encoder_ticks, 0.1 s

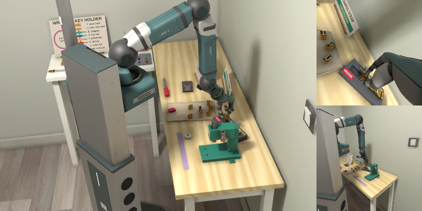R joints 22 62 117 -31 -9, 487 -164 74, -10 -5 -99, 96 -26 -8, 8, tips 15 31 124, 16 63 126, 7 43 69. Torso joints 817. Base. Camera -763 -1200 1275, 52 64 -57, 74 -67 -7
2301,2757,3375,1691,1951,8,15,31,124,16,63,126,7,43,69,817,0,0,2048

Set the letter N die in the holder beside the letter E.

2328,2770,3354,1701,1947,0,16,35,123,16,59,124,7,43,70,817,0,0,2048
